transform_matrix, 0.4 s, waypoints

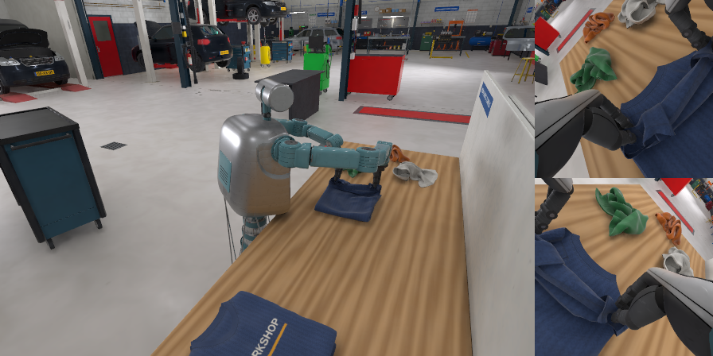R 595 -211 877, -23 -20 -95, 72 63 -31, 2, tips 14 32 125, 21 47 125, 5 49 126. L 468 -55 875, -25 -17 -95, -80 -52 30, 1, tips 15 -34 125, 21 -49 125, 4 -50 126. Base. Camera -458 -1232 1623, 36 82 -45, 91 -41 -3
right matrix: -0.658 0.717 -0.230 0.595 0.753 0.626 -0.201 -0.211 -0.001 -0.305 -0.952 0.877; gripper: 0.002; thumb: 0.014 0.032 0.125; index: 0.021 0.047 0.125; middle: 0.005 0.049 0.126
left matrix: 0.545 -0.800 -0.252 0.468 -0.838 -0.519 -0.168 -0.055 0.003 0.303 -0.953 0.875; gripper: 0.001; thumb: 0.015 -0.034 0.125; index: 0.021 -0.049 0.125; middle: 0.004 -0.050 0.126
base: 0.000 0.000 0.000

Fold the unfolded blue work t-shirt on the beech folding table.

right matrix: -0.657 0.681 -0.323 0.604 0.754 0.593 -0.282 -0.204 -0.001 -0.429 -0.903 0.857; gripper: 0.000; thumb: 0.020 0.075 0.104; index: 0.017 0.023 0.111; middle: 0.005 0.035 0.117
left matrix: 0.545 -0.759 -0.357 0.474 -0.839 -0.490 -0.239 -0.050 0.006 0.430 -0.903 0.856; gripper: 0.000; thumb: 0.021 -0.076 0.104; index: 0.018 -0.024 0.111; middle: 0.005 -0.035 0.118
